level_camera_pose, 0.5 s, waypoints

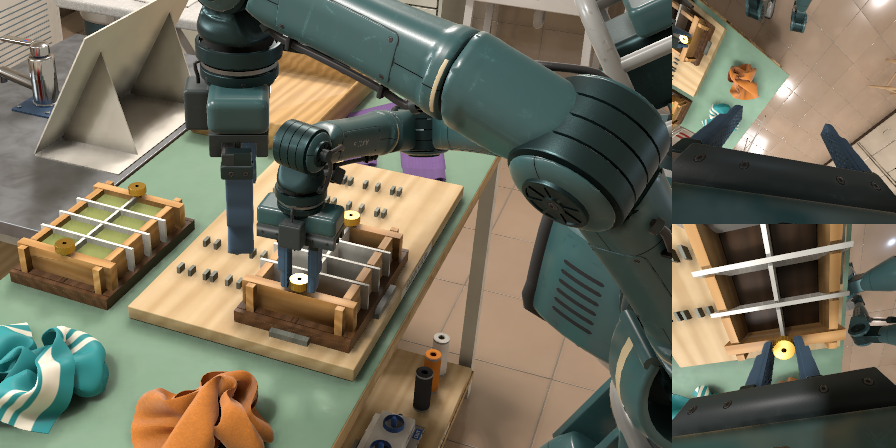R -30 763 1100, -1 100 0, 95 0 -31, 29. L -70 420 723, 0 100 0, 5 0 -100, 110. Base. Camera 867, 1 52 85, 100 -3 0
R493691525499600500595500469029 L483605431500600500505500400110 B500500500

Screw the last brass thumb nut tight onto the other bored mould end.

R493691525499600500595500470044 L482605431
